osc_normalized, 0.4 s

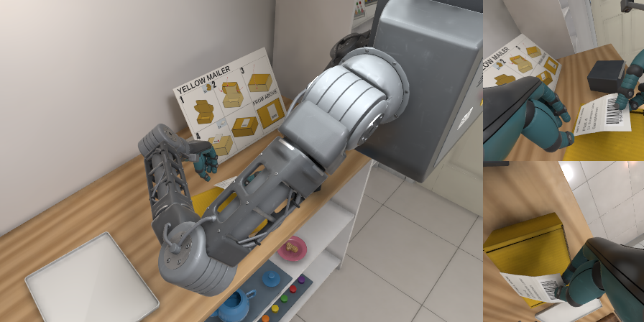R 315 176 1029, 80 50 -33, -48 20 -85, 0, tips 16 40 124, 18 51 125, 6 45 63, -10 43 56. L 413 209 1042, -19 -15 -97, -36 93 -7, 16, tips 15 -31 124, 21 -62 125, 4 -63 125, -12 -63 122. Base. Camera -186 700 1794, 51 -53 -68, -72 -69 -1

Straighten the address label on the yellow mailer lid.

[0.007, 0.180, -0.081, -0.076, -0.012, -0.084, 1.00, -0.006, 0.013, -0.006, -0.001, -0.013, -0.006, 0.000, 0.000, 0.000, 0.000, 0.000, 0.000, 0.024, -0.138, -0.146, 0.098, -0.183, -0.189, 0.66, 0.000, 0.000, 0.000, 0.000, 0.000, 0.000, 0.000, 0.000, 0.000, 0.000, 0.000, 0.000, 0.000, 0.000, 0.000]
